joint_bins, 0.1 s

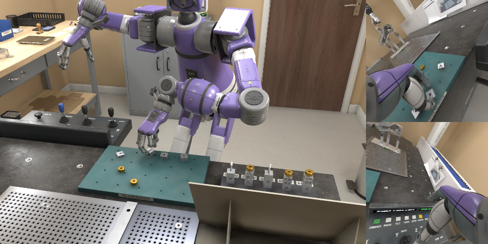R joints 116 97 -61 143 81 -91 61, 350 -333 272, 0 0 -100, 95 -30 0, 96, tips 15 -12 123, 21 106 124, 4 106 125, -13 107 122. L joints 84 37 -82 129 28 -89 78, 428 38 46, 0 0 -100, -99 15 0, 32, tips 15 -23 125, 24 -70 125, 6 -70 125, -10 -40 66. Torso joints 440. Camera 1225 640 695, -76 -44 -48, -50 87 -1

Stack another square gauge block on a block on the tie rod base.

128 128 128 128 128 128 128 255 128 128 128 128 128 128 128 128 128 128 128 128 127 128 127 127 126 129 128 86 128 128 128 128 128 128 128 128 128 128 128 128 128
